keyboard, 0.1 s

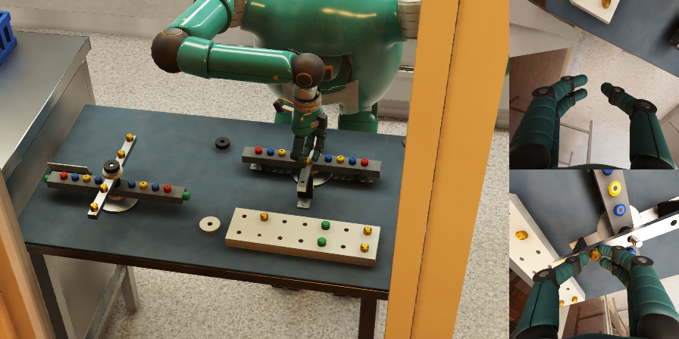R 73 1203 1389, 0 100 0, 53 0 85, 13, tips 0 -16 144, 12 14 146, -12 16 147. L 327 1151 1235, -1 100 -4, -16 3 99, 19, tips 0 19 145, 12 -17 147, -12 -17 146. Base. Camera 1303, -2 66 75, 100 4 0

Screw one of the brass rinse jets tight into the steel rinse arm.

R> d1 q12 x1
